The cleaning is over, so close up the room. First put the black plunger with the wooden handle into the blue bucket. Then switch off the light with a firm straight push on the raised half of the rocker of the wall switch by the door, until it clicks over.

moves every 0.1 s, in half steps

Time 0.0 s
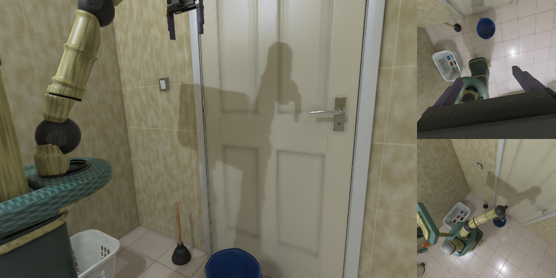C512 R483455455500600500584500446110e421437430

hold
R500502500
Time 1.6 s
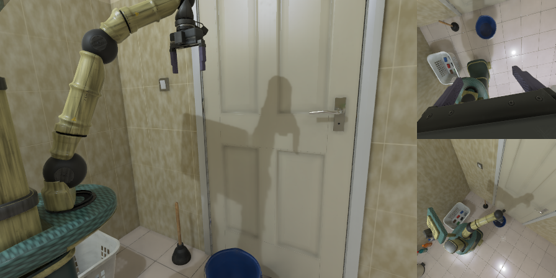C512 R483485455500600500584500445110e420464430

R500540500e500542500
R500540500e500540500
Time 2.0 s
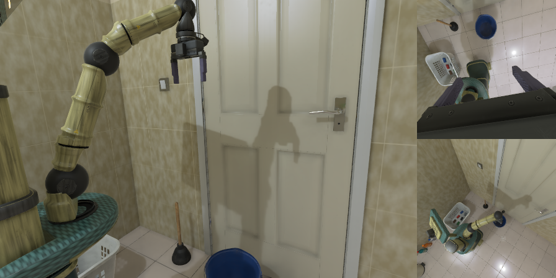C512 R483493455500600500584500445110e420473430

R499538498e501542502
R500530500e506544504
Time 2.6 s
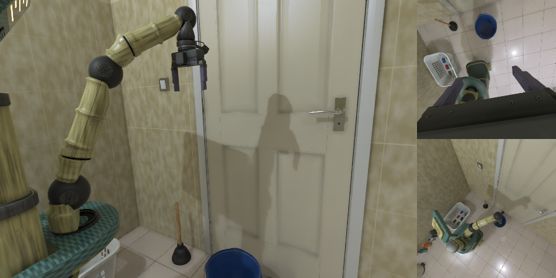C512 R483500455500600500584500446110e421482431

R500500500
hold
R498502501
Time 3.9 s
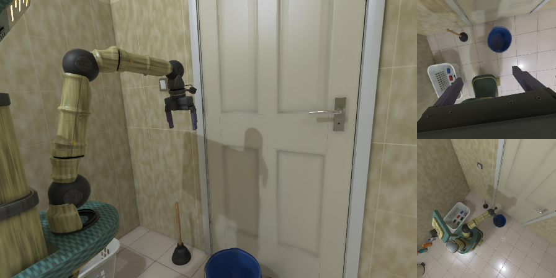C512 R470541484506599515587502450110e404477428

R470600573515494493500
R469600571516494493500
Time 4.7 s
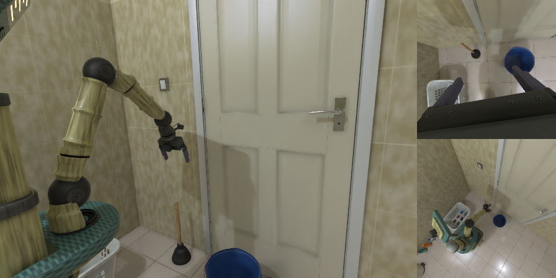C512 R457585515514591539591503460110e411481441

R470600575518494492500
R470598575516494493500
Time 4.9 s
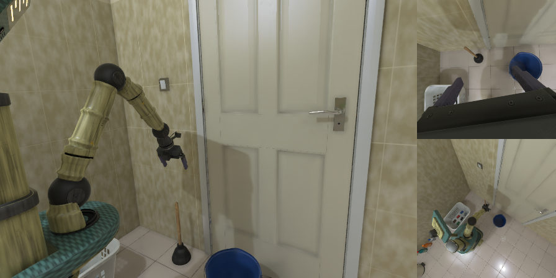C512 R453596523516588544592503462110e416485448

R470598575516494493500
R470598575516494493500
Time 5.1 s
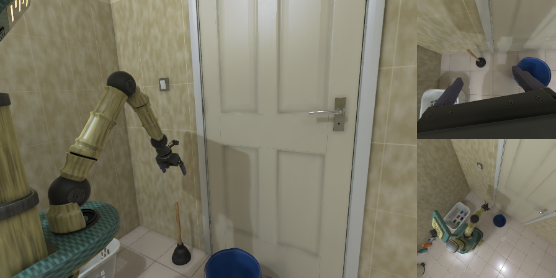C512 R450607531517585550593502464110e422491456

R470600573516494493500
R470600575516494493500
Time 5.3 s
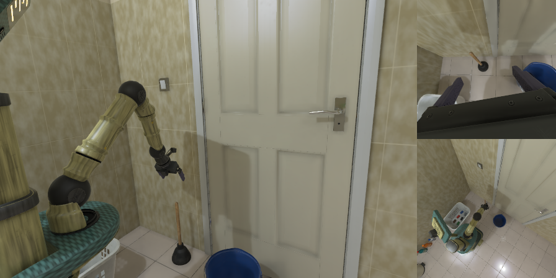C512 R446618539518582555594502466110e428500465

R470600575516494493500
R472600574515494495500
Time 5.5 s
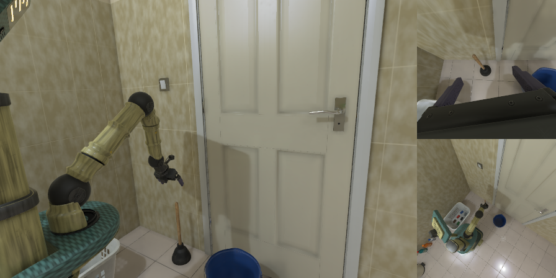C512 R443629547519578560595501468110e432510474

R472600574514496496500
R477600574513496494500
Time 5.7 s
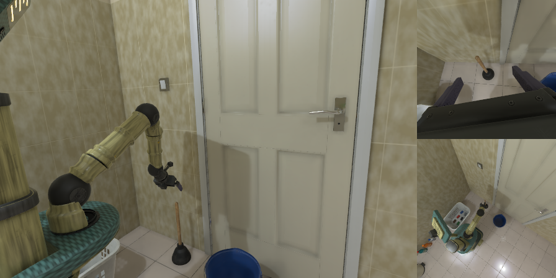C512 R440640555519575563595501470110e434522482

R477602574511496495500
R478604572511496495500
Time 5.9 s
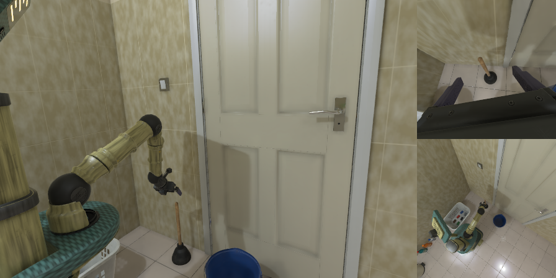C512 R437651562519572566596501471110e434534490

R481600570
R483596565505498498500
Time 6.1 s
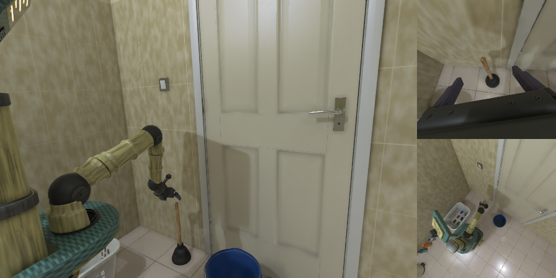C512 R434661570520570568596500472110e433546496

R490582555
R496570544
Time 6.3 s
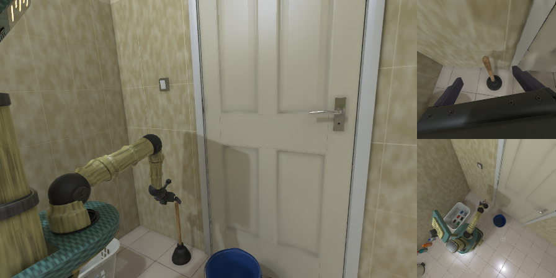C512 R433670575520570569596500473110e430557500

R500550533
R502536523
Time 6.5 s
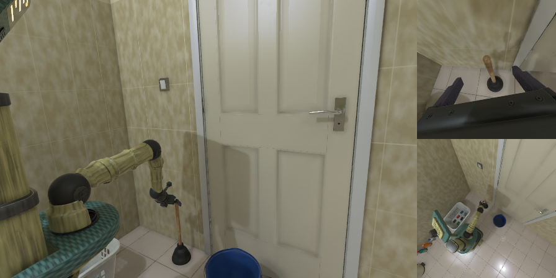C512 R433675579520569569596500473110e428564502

R503518512
hold
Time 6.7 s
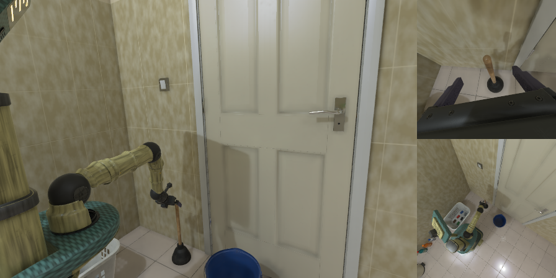C512 R433677579520570569596500473110e428567502

hold
hold
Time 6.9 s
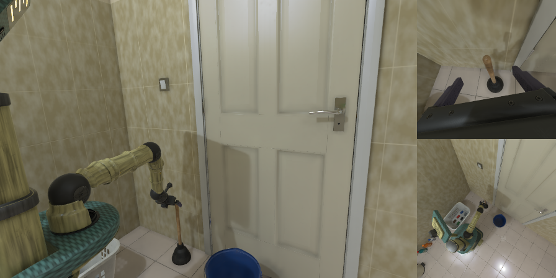C512 R433677579520570569596500473110e428567502

R508512512
R514526526500500500481
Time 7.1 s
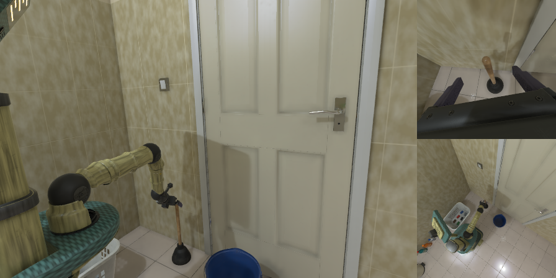C512 R434678580520569569596500473110e428568502

R518542540
R520548548500500500465
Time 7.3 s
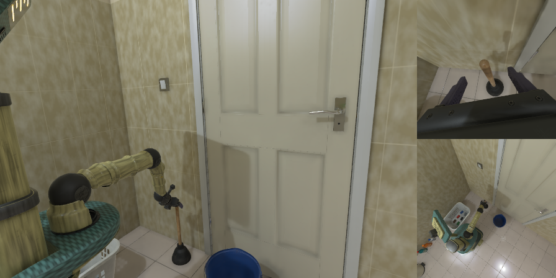C512 R436684586519570569596500473081e426574503

R516550550
R517546547500502500489
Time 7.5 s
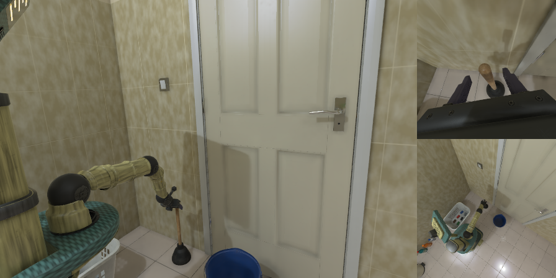C512 R438689591519570569596500473061e423584503

R515536537
R512524525
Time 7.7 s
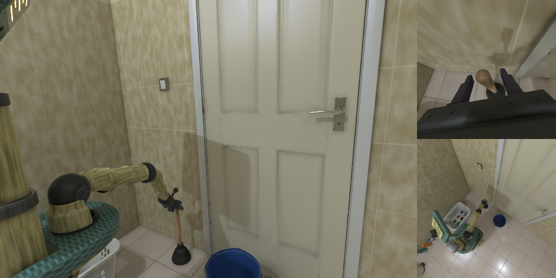C512 R439693595520570569596500472060e419592503

R506512513502500499500
hold
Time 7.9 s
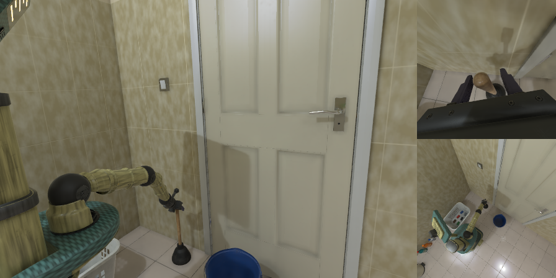C512 R440694596520570569596500472060e418596503

hold
R498498501500500500460
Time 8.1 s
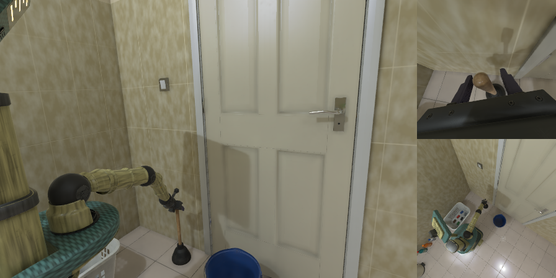C512 R440694596520569569596500472058e418596503

R497498499500500500460
R497498499500500500460
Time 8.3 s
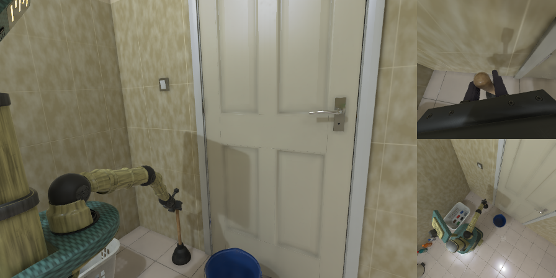C512 R440694596520569569596500472022e418595503

R500500500500500500474
hold
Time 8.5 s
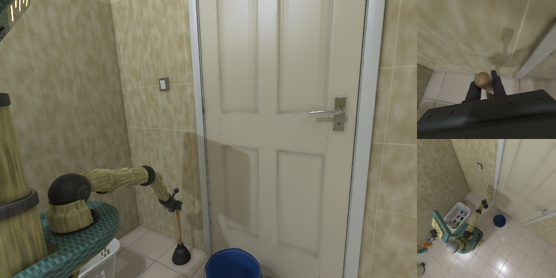C512 R440694596520569569596500472022e418595503

hold
hold
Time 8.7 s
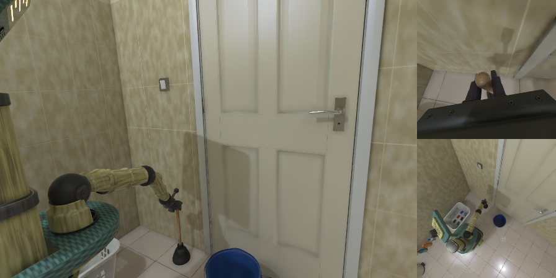C512 R440694596520569569596500472021e418595503

R499480498
R501458497
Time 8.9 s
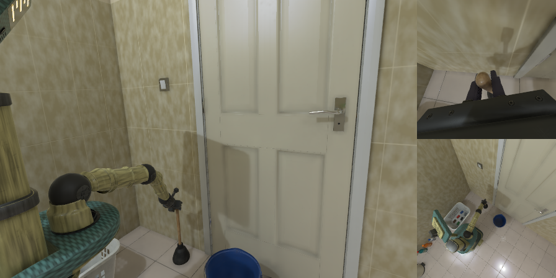C512 R440692596520570569596500472019e418594503

R506426495500502500500
R509410491500504500500
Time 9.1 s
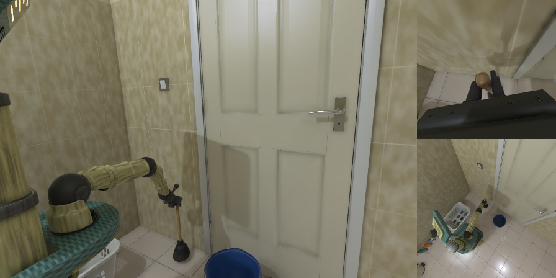C512 R440686595520570569596500472019e420585504

R511396486502508499500
R515392480502510499500e513384494
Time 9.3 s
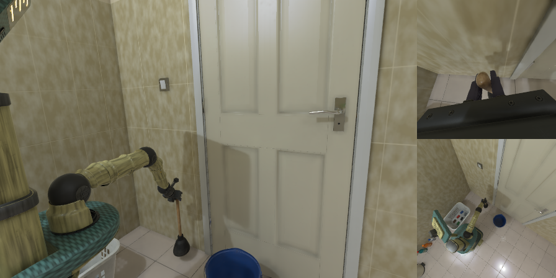C512 R442672593523569568595500468018e421573505

R522392472500512500500
R530396464500514500500
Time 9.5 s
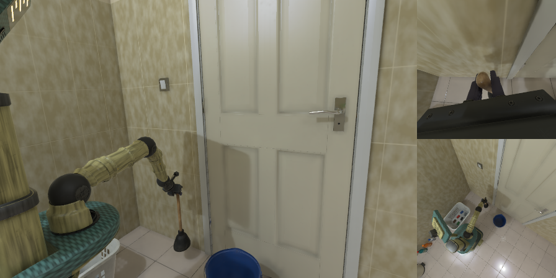C512 R445661590526570567593500464018e422561504

R536400457502514499500
R541408450502516499500
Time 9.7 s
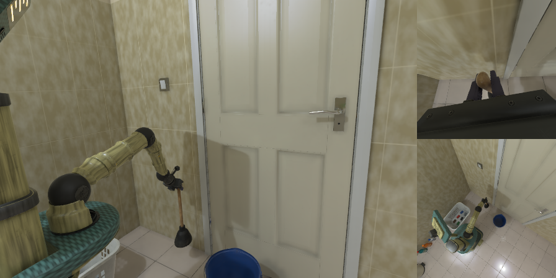C512 R449651585530570565591500459018e423549501

R548414445500518500500
R551418439500518500500
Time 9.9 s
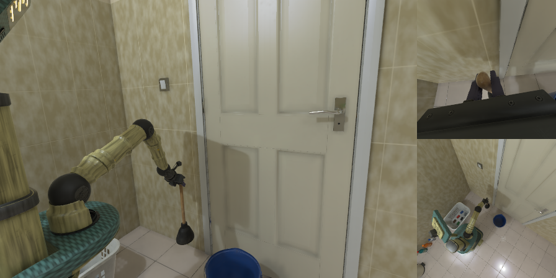C512 R454642579534570563588499453018e423539498

R559426431502520499500
R562434428502520499500
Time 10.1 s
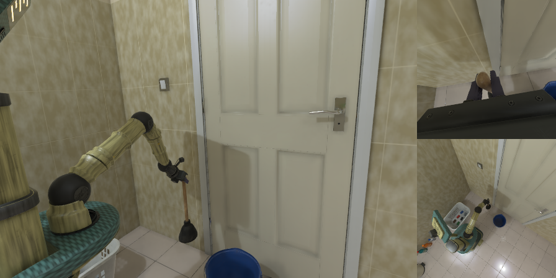C512 R459636573538570561585500448018e425531494

R563442425500520500500
R563446421500520500500
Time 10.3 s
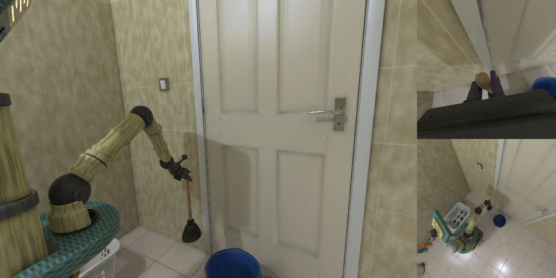C512 R467628563543570557580500440018e426524489

R564454418502520499500
R570462418502520499500
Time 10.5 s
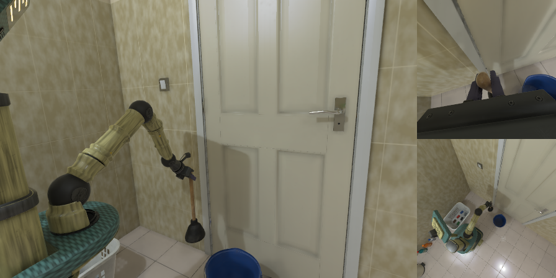C512 R474624554547569555576500435018e428518484

R573468414500520500500
R573470414500520500500e530468451
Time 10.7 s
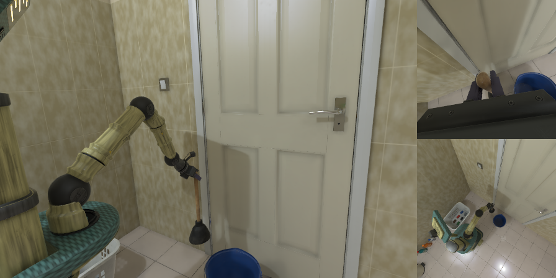C512 R482621545551570551571500429018e431515479

R570476413500520500500e533474452
R570480413500518500500
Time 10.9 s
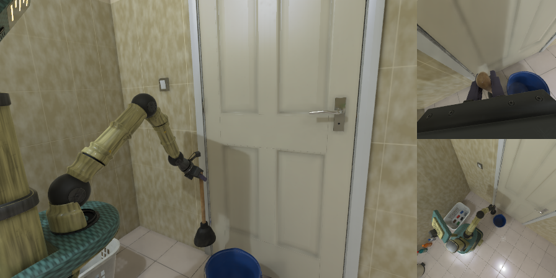C512 R490619535555570547565500424018e435512473

R568482414500516500500
R568486412499516498500
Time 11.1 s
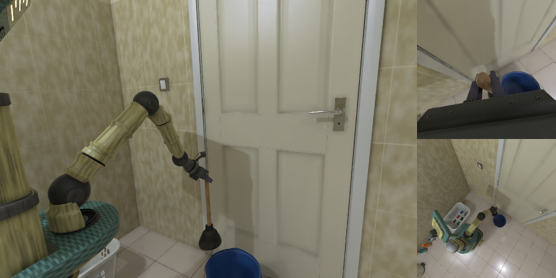C512 R496617528556570544561500421018e439510468

R568490412499516498500
R568494414500516500500
